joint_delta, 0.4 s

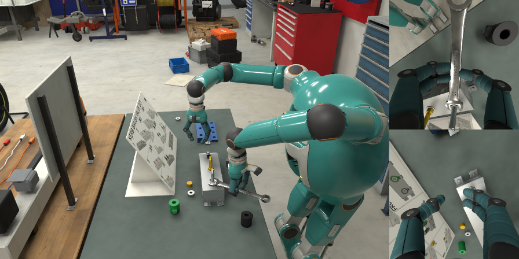R joints 86 56 -63 94 -90 95 87, 498 -180 103, 0 1 -100, -86 51 0, 34, tips 0 -26 145, 12 25 147, -12 25 147. L joints 119 59 -116 108 -62 56 104, 419 149 68, -9 -10 -99, 67 73 -14, 12, tips 0 17 130, 12 -13 131, -12 -13 131. Torso joints 478. Base. Camera 732 1006 830, -16 -86 -49, -98 20 -4

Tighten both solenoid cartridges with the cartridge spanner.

R500500500500500500500499t500500500i500500500m500499500 L503509497515495497507488t500487492i500515490m500511494 B500500500
